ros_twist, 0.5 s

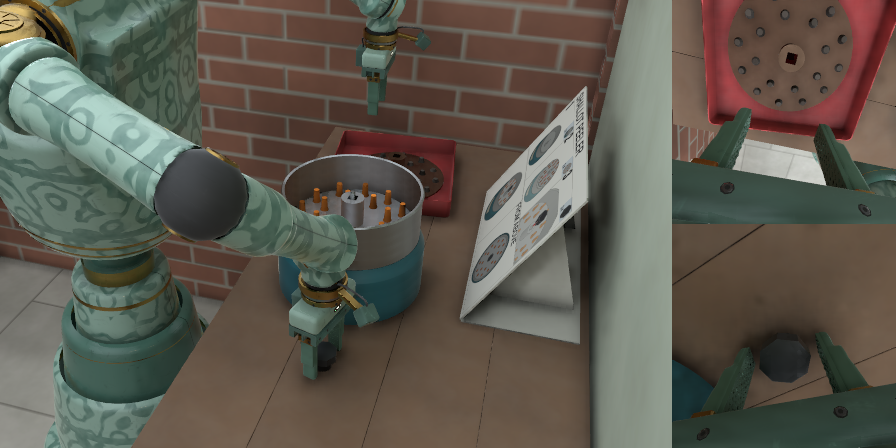R 422 -136 19, 0 0 -100, -27 -96 0, 61. L 367 449 175, -1 -1 -100, 1 -100 1, 63. Base. Camera 640 -906 803, -21 80 -56, 96 26 2

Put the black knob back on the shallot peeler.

right_twist: {linear: {x: 0.000, y: -0.001, z: 0.041}, angular: {x: 0.00, y: 0.00, z: 0.00}}
right_gripper: {position: 0.032}
left_twist: {linear: {x: 0.000, y: 0.000, z: 0.000}, angular: {x: 0.00, y: 0.00, z: 0.00}}
left_gripper: {position: 0.063}
cmd_vel: {linear: {x: 0.000, y: 0.000}, angular: {z: 0.000}}
